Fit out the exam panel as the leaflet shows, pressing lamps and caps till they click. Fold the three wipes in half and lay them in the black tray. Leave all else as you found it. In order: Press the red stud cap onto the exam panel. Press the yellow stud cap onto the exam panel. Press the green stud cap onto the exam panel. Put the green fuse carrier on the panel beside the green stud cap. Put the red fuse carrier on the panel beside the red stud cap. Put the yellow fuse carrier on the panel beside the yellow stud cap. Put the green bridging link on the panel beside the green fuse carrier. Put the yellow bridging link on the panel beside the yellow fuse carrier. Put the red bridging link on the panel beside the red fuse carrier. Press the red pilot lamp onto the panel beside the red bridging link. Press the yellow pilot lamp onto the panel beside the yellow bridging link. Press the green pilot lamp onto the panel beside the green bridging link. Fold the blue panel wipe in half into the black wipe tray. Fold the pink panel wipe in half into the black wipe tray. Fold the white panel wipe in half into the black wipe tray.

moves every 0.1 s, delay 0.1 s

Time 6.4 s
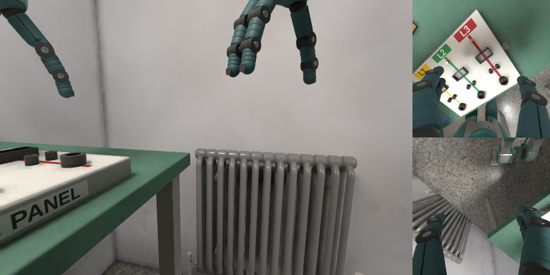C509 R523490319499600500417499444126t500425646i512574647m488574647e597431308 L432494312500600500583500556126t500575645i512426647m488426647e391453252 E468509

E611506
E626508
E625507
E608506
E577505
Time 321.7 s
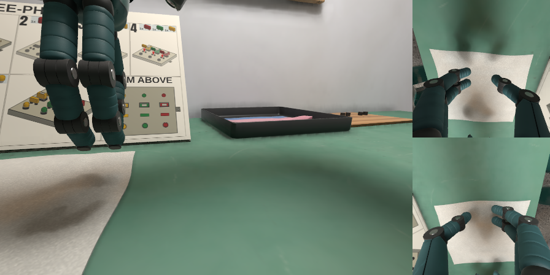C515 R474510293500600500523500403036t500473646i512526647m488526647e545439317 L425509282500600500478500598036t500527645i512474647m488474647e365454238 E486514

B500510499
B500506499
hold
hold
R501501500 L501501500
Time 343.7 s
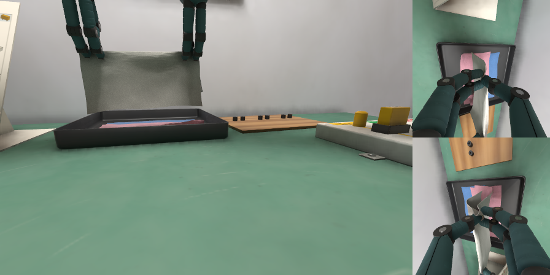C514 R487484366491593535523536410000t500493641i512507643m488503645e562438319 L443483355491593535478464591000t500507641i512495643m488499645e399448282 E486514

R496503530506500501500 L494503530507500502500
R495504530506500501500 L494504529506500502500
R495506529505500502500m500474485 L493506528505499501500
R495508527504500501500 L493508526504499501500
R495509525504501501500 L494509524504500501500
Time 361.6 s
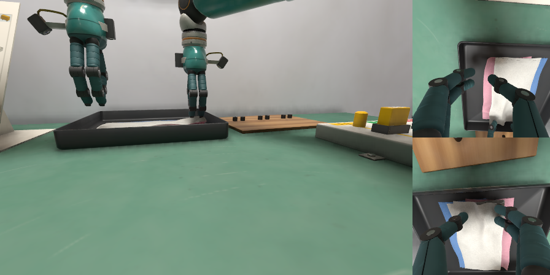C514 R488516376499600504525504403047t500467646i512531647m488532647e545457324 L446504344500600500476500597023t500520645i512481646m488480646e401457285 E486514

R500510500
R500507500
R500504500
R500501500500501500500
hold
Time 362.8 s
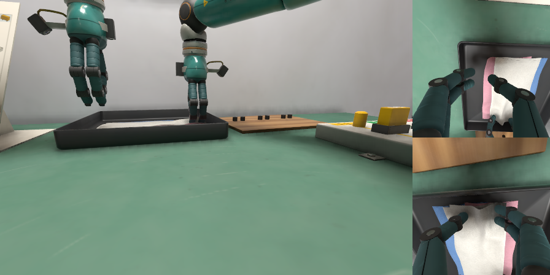C514 R488520376499600503524504403047t500467646i512531647m488531646e546459324 L446504344500600500476500597023t500520645i512481646m488480646e401457285 E486514

hold
hold
R500501500
R500502500
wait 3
Rt500493499i500509500m500507500
R499502502t500491499i500510500m500509500
R499502503t500491499i500511500m500509500
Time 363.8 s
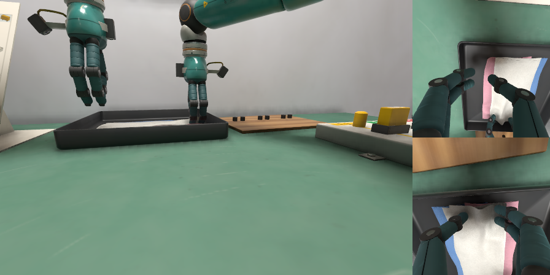C514 R488521376499600503524503403052t500465645i512534646m488534646e545460324 L446504344500600500476500597023t500520645i512481646m488480646e401457285 E486514

R499502503t500497500m500504500
R500502502
R500502502i500502501
Rt500506500i500495500m500495500
Rt500511499i500490500m500491499
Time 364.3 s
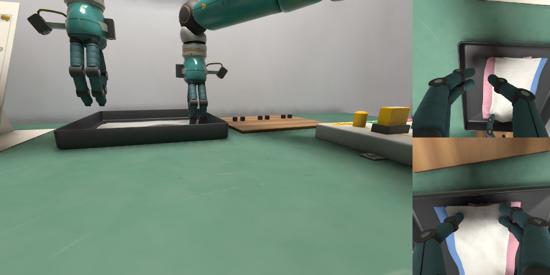C514 R488521377499600503524503403062t500460645i512540646m488540646e543460324 L446504344500600500476500597023t500520645i512481646m488480646e401457285 E486514

Rt500513498i500488499m500488499
hold
Rt500505500i500492500m500494500
hold
Rt500500501
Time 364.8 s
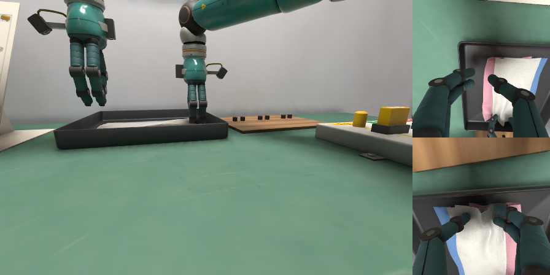C514 R488521377500600503524503403038t500473644i512529646m488528646e544460324 L446504344500600500476500597023t500520645i512481646m488480646e401457285 E486514

hold
Rt500499500i500498500m500500501
Rt500494501i500503501m500505501
Rt500489501i500508501m500510501
Rt500488501i500510500m500511500
Rt500490500i500511500m500510500
Rt500493500i500510500m500508500
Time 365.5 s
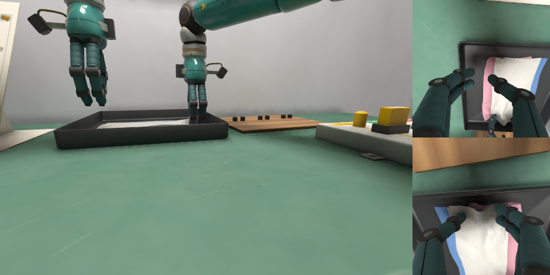C514 R488521377499600503524503403055t500462645i512533646m488536647e544460324 L446504344500600500476500597023t500520645i512481646m488480646e401457285 E486514

Rt500495500i500509501m500506500
Rt500499500
Rt500502500i500506501
Rt500503500i500499500m500498500
Rt500508500i500494500m500494500
Rt500512499i500490499m500490499
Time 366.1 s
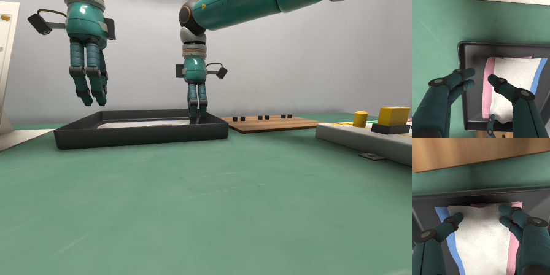C514 R488521377500600503524503403061t500460645i512538646m488539647e543460324 L446504344500600500476500597023t500520645i512481646m488480646e401457285 E486514

Rt500509499
Rm500493499
Rt500503500i500494500m500495500
Rt500501500m500497500
hold
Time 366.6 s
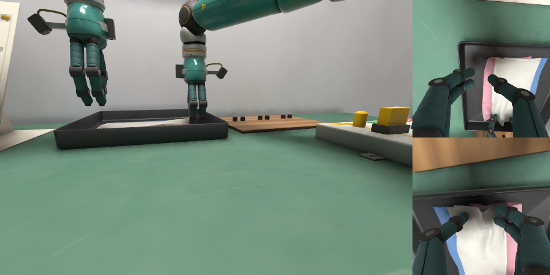C514 R488521377500600503524503403043t500470645i512530646m488530646e544460324 L446504344500600500476500597023t500520645i512481646m488480646e401457285 E486514

Ri500497501m500499501
hold
Rt500499501i500498501m500500501
R500501501501500501500t500495501i500503501m500505501
Rt500488501i500511500m500512500
R500502502502500500500t500486500i500515500m500515500
R499502503t500489500i500515500m500513499
R499501503i500514500m500510499
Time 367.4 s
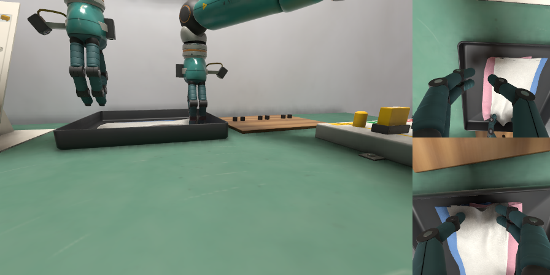C514 R488521377499600505524505403059t500460646i512535646m488538647e544460324 L446504344500600500476500597023t500520645i512481646m488480646e401457285 E486514

R499502503i500512500m500508499
R499502503i500511500
R499502502499500501500
Rm500502500
R500502501m500498501
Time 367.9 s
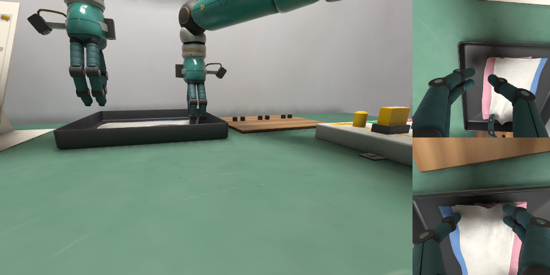C514 R487521379499600504524504403077t500454646i512547646m488549646e542461324 L446504344500600500476500597023t500520645i512481646m488480646e401457285 E486514

R500502501500500500500m500497501
Rt500502500i500500501
Rt500506499i500495500m500495500
Rt500511499i500491500m500492500
Rt500514499i500487500m500489500
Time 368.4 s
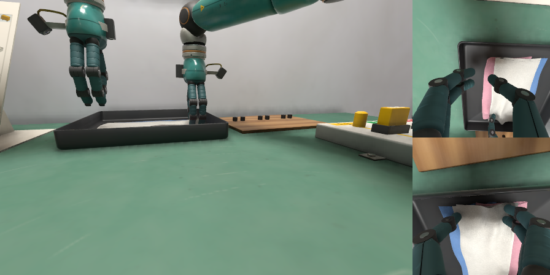C514 R487521379499600503524504403071t500458645i512547646m488545647e541461323 L446504344500600500476500597023t500520645i512481646m488480646e401457285 E486514

Rt500509499i500489500
Rt500504500i500490500
Rt500502500i500491500m500495499
Ri500493500
Rt500501500
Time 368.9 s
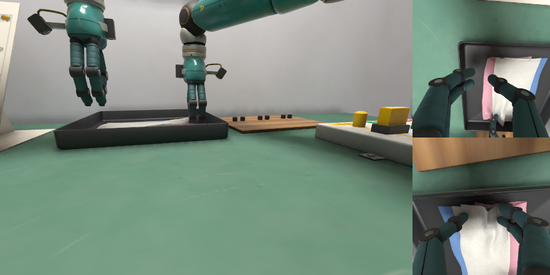C514 R487521379499600503524504403051t500469645i512538646m488535646e541461324 L446504344500600500476500597023t500520645i512481646m488480646e401457285 E486514

Rm500499500
R500501501t500499500
R500500501t500499501
R500499501i500497501
R500496501501500500500i500497500
R500493501502500500500
R499491501504500501500t500495500i500501500m500502501
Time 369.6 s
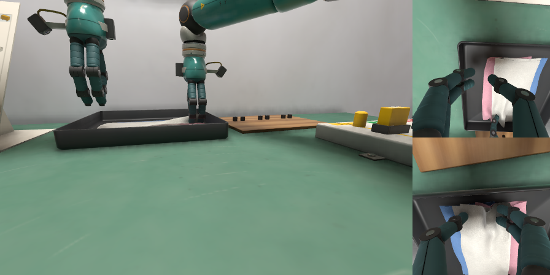C514 R487519379499600505524505403049t500468646i512534646m488534646e542460323 L446504344500600500476500597023t500520645i512481646m488480646e401457285 E486514

R499491500506500501500t500486500i500511500m500511501
R500491500507500501500
R500492500507500501500m500508500
R500494500505500501500
R500496500503500501500i500501500
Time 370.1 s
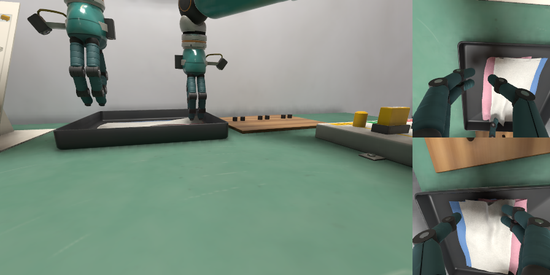C514 R487515380497599516524516404073t500455646i512544646m488544647e548456324 L446504344500600500476500597023t500520645i512481646m488480646e401457285 E486514

hold
hold
hold
R500502500t500508500i500491500m500492500
R501505501t500512500i500488500m500488500
R500506502t500512500i500488500m500488500
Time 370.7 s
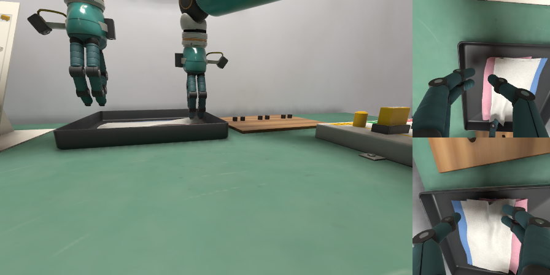C514 R487515380496598517524518405067t500457646i512541647m488542647e550456324 L446504344500600500476500597023t500520645i512481646m488480646e401457285 E486514

R500506504t500512500i500488500m500488500
R499504505t500512500i500488500m500488500
R499503505t500505499i500496499m500496499
R498502505t500517495i500487497m500486497
R498502507t500503499i500498499m500497499
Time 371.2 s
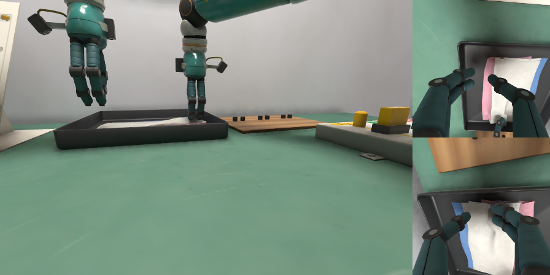C514 R487517382496598517524517404036t500473645i512526646m488527647e547458324 L446504344500600500476500597023t500520645i512481646m488480646e401457285 E486514

R498501508t500514496i500490498m500489497
R498502507t500495502i500502501m500502501
R499502508t500504500i500496500m500496500
R498502508t500493503i500504502m500504502
R498501507
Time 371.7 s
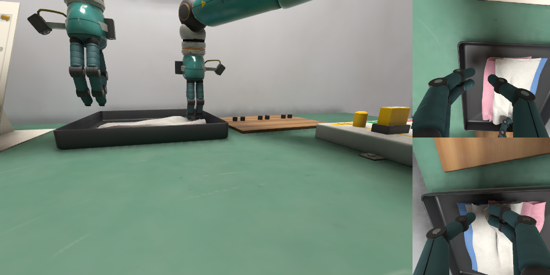C514 R486518386496598517524517404021t500481644i512520645m488519645e541460323 L446504344500600500476500597023t500520645i512481646m488480646e401457285 E486514

R498501507i500503501
R499501507
R499502506
R498501506
R498500506
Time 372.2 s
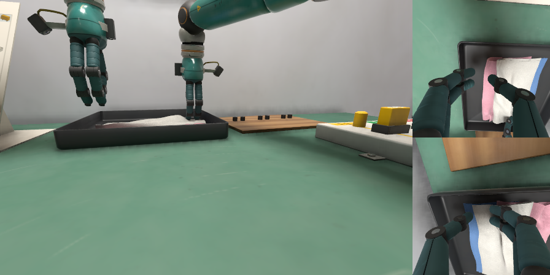C514 R485519389496598517524517404029t500477646i512523646m488522647e537461323 L446504344500600500476500597023t500520645i512481646m488480646e401457285 E486514

R499500505
hold
R500500501
hold
hold
R500498500
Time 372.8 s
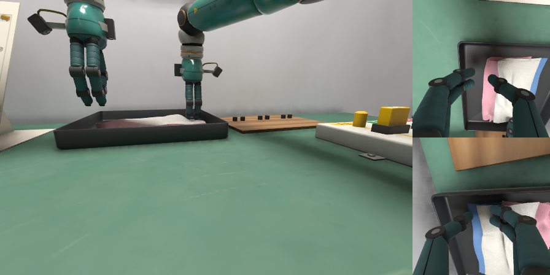C514 R484519391496598517524517405029t500476646i512523646m488522647e532462322 L446504344500600500476500597023t500520645i512481646m488480646e401457285 E486514

R500494500
R500487500500500501500
R500482499
R500480496499500500500
R499481492
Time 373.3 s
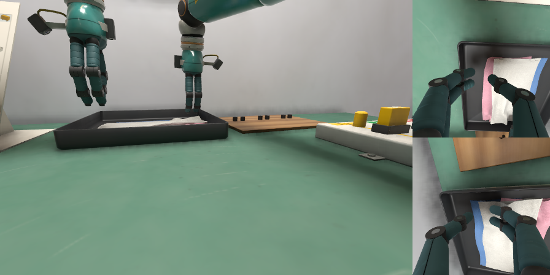C514 R484512391496598517524517404029t500476646i512523646m488522647e533458321 L446504344500600500476500597023t500520645i512481646m488480646e401457285 E486514

R499485487497500500500
R500489482496500499500
R500491481496500499500
R500492482497500499500
R500495486497500500500
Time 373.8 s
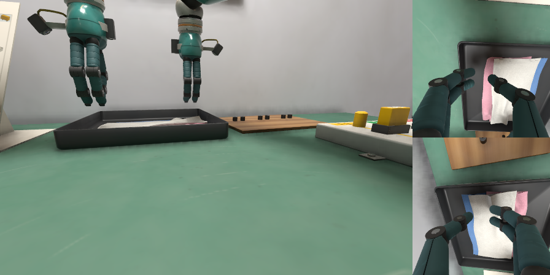C514 R484505382497599512524512404029t500476646i512523646m488522647e539453322 L446504344500600500476500597023t500520645i512481646m488480646e401457285 E486514

R500497492
hold
R500500499
hold
hold
R500501500
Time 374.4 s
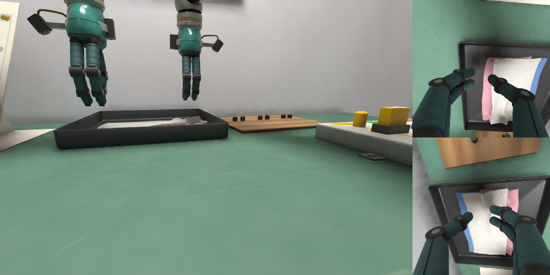C514 R484505379497599510524510403029t500476646i512523646m488522647e541453322 L446504344500600500476500597023t500520645i512481646m488480646e401457285 E486514

R501503500501500500500
R502507498502500500500
R504510497502500500500
R504512496503500500500
R504513496504500500500
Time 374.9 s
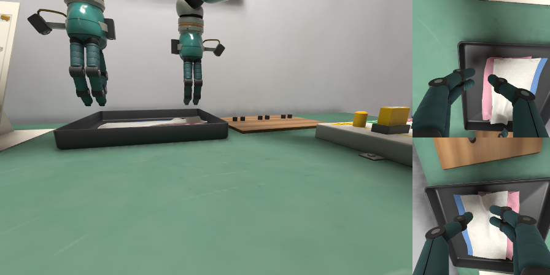C514 R486509378497599514524514404029t500476646i512523646m488522647e547454323 L446504344500600500476500597023t500520645i512481646m488480646e401457285 E486514

R504513497503500500500
R503514500
R501514503501500501500
R499513505
R498510509
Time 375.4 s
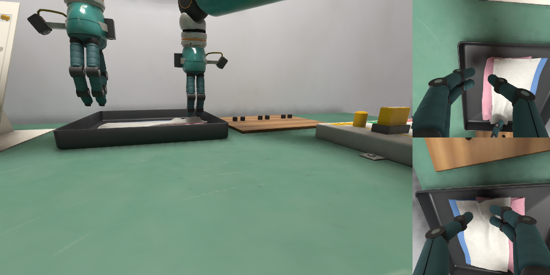C514 R487516379496598517524517404029t500476646i512523646m488522647e550457324 L446504344500600500476500597023t500520645i512481646m488480646e401457285 E486514

R497507512
R497504512
R497503511
R498501507
R499500504
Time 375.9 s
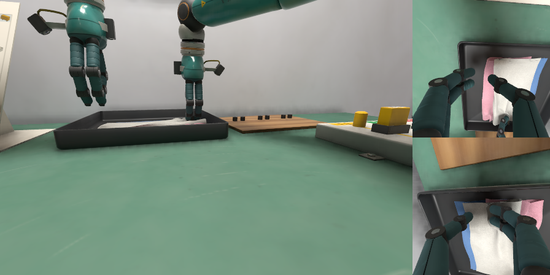C514 R485518384496599517524517404029t500476646i512523646m488522647e543460324 L446504344500600500476500597023t500520645i512481646m488480646e401457285 E486514

hold
hold
hold
hold
R500501500
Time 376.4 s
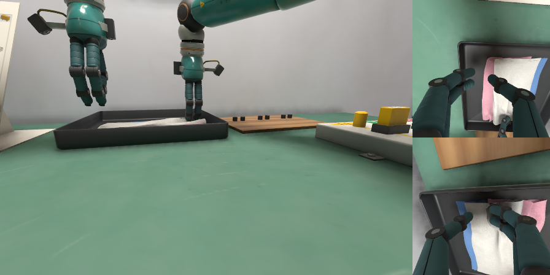C514 R485518385496598517524517404029t500476646i512523646m488522647e543460324 L446504344500600500476500597023t500520645i512481646m488480646e401457285 E486514

R500502500
R500503500
R500504500
R500504500
R500504500m500501500
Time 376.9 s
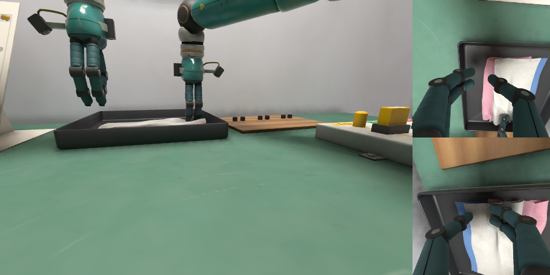C514 R485520385496598517524517404029t500476646i512523646m488522646e543460324 L446504344500600500476500597023t500520645i512481646m488480646e401457285 E486514

hold
hold
Ri500501501
Rm500502501
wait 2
R500502501m500502501
R500502502i500502501
R499503503
R499502504m500502500
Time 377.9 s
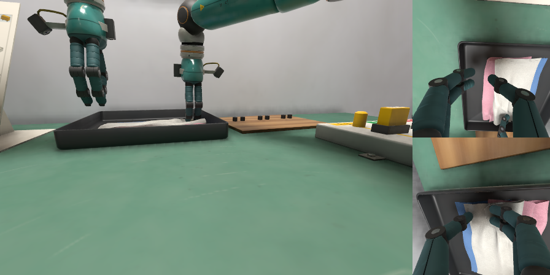C514 R485520385496599517524517404030t500476646i512523647m488523647e542461324 L446504344500600500476500597023t500520645i512481646m488480646e401457285 E486514

R499502505
R498503506
R498503506i500499500
R498502506
R498502505m500499500
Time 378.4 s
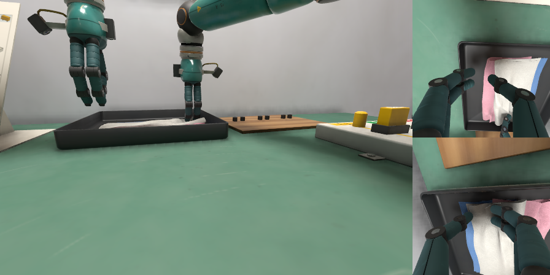C514 R484520388496599517524517404031t500476646i512524647m488525647e537461323 L446504344500600500476500597023t500520645i512481646m488480646e401457285 E486514

R499502504i500499500
Rm500498500
Ri500498500
Rm500498500
Rm500498500
hold
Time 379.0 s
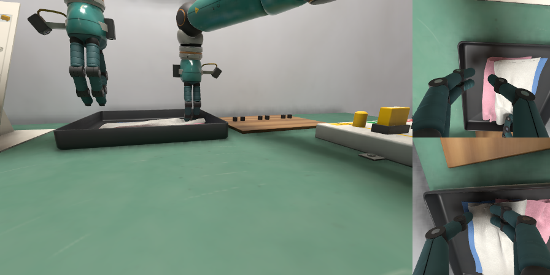C514 R484520389496599517524517404029t500476646i512523647m488523647e536462323 L446504344500600500476500597023t500520645i512481646m488480646e401457285 E486514

R500501501
R500498501
R500494500m500499500
R499488500
R499483499i500501500
R499481497m500501500
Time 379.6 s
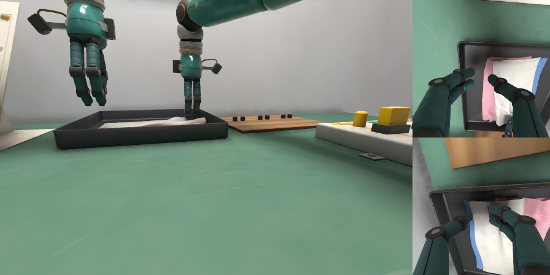C514 R484516389496598517524517404029t500476646i512522647m488522647e536460322 L446504344500600500476500597023t500520645i512481646m488480646e401457285 E486514

R501482494499500500500
R501484490497500499500
R501486487496500499500
R500489485496500499500
R501491486497500499500
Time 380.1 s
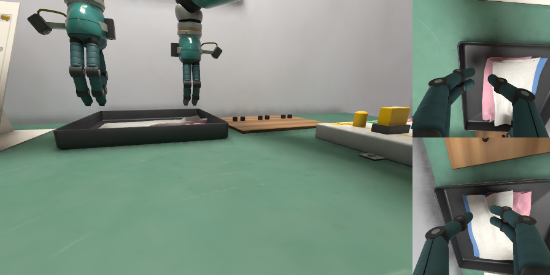C514 R484507383497599512524513404030t500476646i512523647m488523647e539454322 L446504344500600500476500597023t500520645i512481646m488480646e401457285 E486514

R501494489498500500500
R500497494
R500499498499500500500
hold
hold
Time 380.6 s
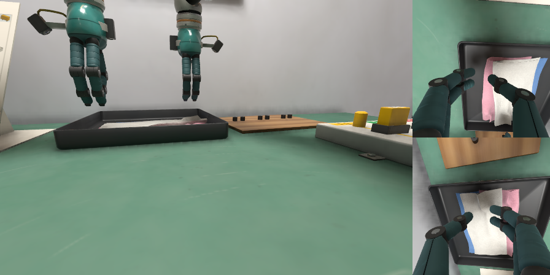C514 R484505380497599510524511403030t500476646i512523647m488523647e541453322 L446504344500600500476500597023t500520645i512481646m488480646e401457285 E486514

hold
R500500499t500494500i500505500m500505500 Lt500506500i500493500m500494500
Rt500486500i500514500m500514500 L500500499t500515500i500485500m500486500
R501499498t500478500i500521500m500521500 L500499498t500522500i500477500m500478500
R502498495t500474500i500526500m500526500 L500498497t500526500i500473500m500474500
R502496492499500500500t500473500i500528500m500528500 L501497495t500527500i500472500m500472500
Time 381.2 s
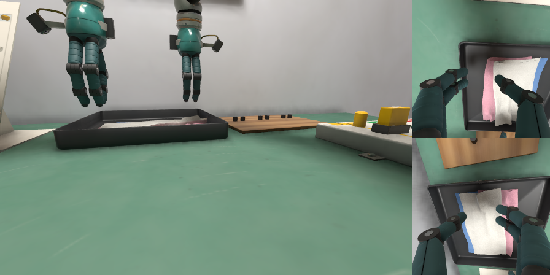C514 R485504378497599510524511403069t500456646i512542647m488542647e543453322 L446504343500600500476500597063t500541646i512461647m488461647e401457285 E486514

R503495489t500472500i500525500m500528500 L501496493t500527500i500472500m500472500
R504494486499499499500t500477499i500523499m500523499 L501495491500499500500t500523501i500478501m500473500
R505493483498499499500i500515499 L502493489t500515500i500485500
R506492481498500500500t500493499 L502493488t500508499i500491499
R506492480498500500500t500498500m500502500 L502493487t500505498
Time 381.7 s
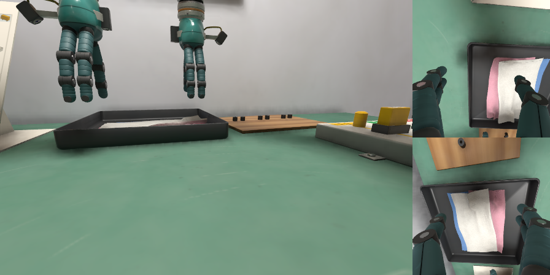C514 R487501370498600508525508403126t500425645i512574647m488573646e550450323 L447501338500600500475500597126t500572646i512429647m488426647e398456283 E486514

R507492479 L503493486t500503499
R507493478498500499500 L503494486m500501500
R507494478 L502495486i500499500
R507494479 L501495485
R507495479499500500500 L502495485
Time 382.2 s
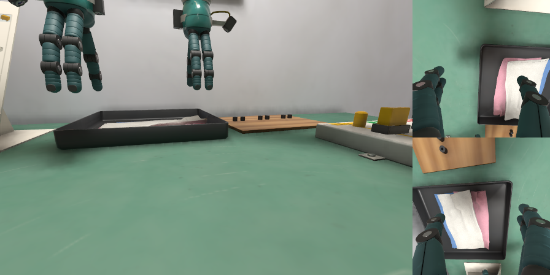C514 R491497359499600506525506403126t500424646i512574647m488574647e560447322 L449498330500600500475500597126t500575645i512426646m488427647e395454280 E486514

R507496478498500500500 L502495485
R508496478 L502496485
R508496478 L501497484
R507497478499500499500 L501497484
R507497478 L502497485
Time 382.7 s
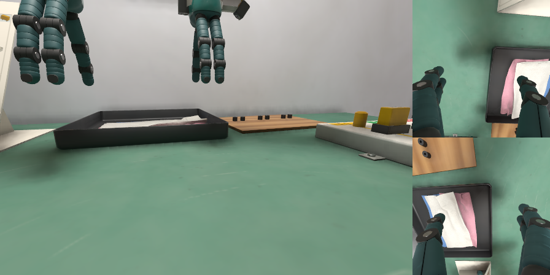C514 R495495346499600504524504403126t500424646i512574647m488574647e568445320 L449495321500600500475500597126t500575645i512426646m488426647e391453277 E486514

R507497478 L502497485
R508497478499500500500 L502497485
R508497478498500500500e512494495 L502497485
R507497478 L501497485
R507497478 L501497484
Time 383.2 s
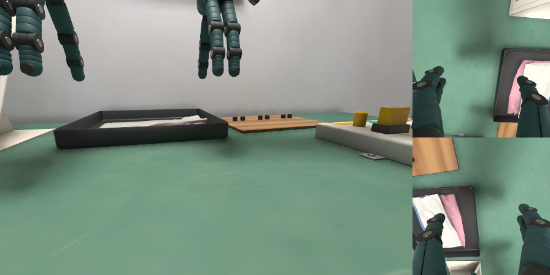C514 R500494334499600503524503403126t500424646i512574647m488574647e574442318 L450494313500600500475500597126t500575645i512426646m488426647e388452275 E486514

R508497477 L502497484
R508497478499500499500 L502498485
R507497478 L502497485
R507497478 L501497485
R508497478499500500500 L501498485
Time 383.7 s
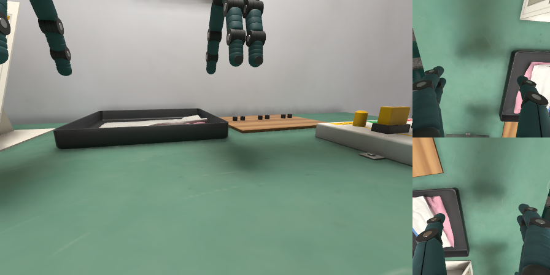C514 R504492322500600502524502403126t500424646i512574647m488574647e580440316 L451492304500600500475500597126t500575645i512426646m488426647e386450272 E486514

R507498480498500500500 L502498486
R506498482 L502497487e496495495
R505498485 L501498490e498494496
R505498487 L501498491
R503499491 L501499494
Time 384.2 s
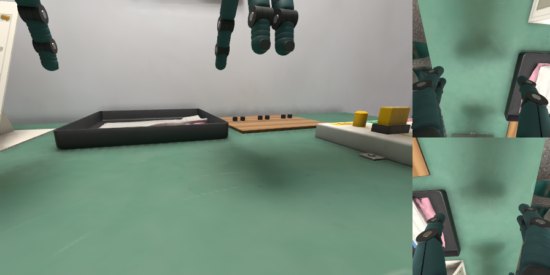C514 R507491312500600500524501403126t500424646i512574647m488574647e583439314 L452491298500600500475500597126t500575645i512426646m488426647e384448270 E486514

R502500494 L500500496
L500500498
R500500499
hold
hold
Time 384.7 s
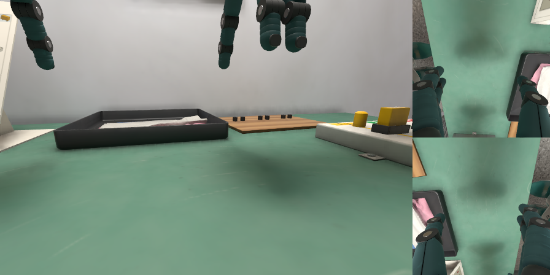C514 R508491311500600500524500403126t500424646i512574647m488574647e584439313 L452491297500600500475500597126t500575645i512426646m488426647e384448270 E486514

hold
hold
hold
hold
hold
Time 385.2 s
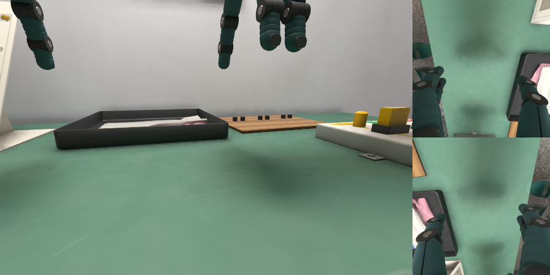C514 R508491311500600500524500403126t500424646i512574647m488574647e584439313 L452491297500600500475500597126t500575645i512426646m488426647e384448270 E486514

done
